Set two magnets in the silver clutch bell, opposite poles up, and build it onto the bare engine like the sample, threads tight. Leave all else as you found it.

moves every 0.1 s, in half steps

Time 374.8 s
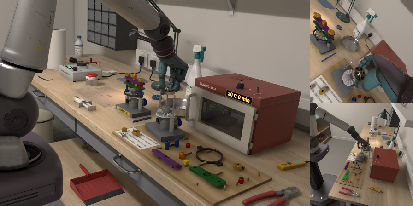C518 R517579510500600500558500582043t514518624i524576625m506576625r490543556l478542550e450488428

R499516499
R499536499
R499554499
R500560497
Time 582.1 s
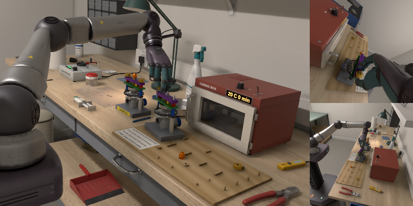C518 R512580521500600500537500407031t515523625i524569625m506569625r490541562l478540555e427539495

Rr500501503l501500502
Rr500500502
Rl500500502
Rr500500502l500500502
Rr500500502
Rr500499501
R500500497500496500500r500499501l500499501
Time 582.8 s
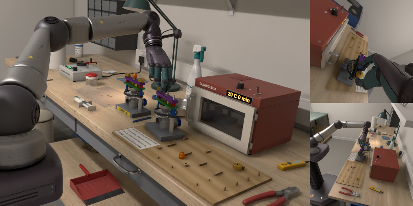C518 R512580521500600500537500407030t515524625i524569625m506569625r490541566l478540559e427539495

R499498499500474500500e470496497
R496496502500446500500
R494496500500410500500e406468478
R496496499500384500500
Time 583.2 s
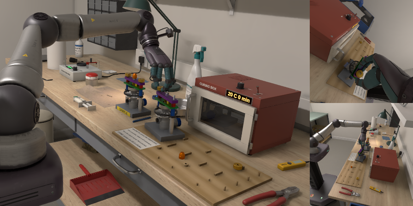C518 R512580521500600500564500423030t515524625i524569625m506569625r490540566l478539560e420537493

R498498496501368499500
R500498494501362499500
R497500494500362497500e457378405
R497500494500368497500
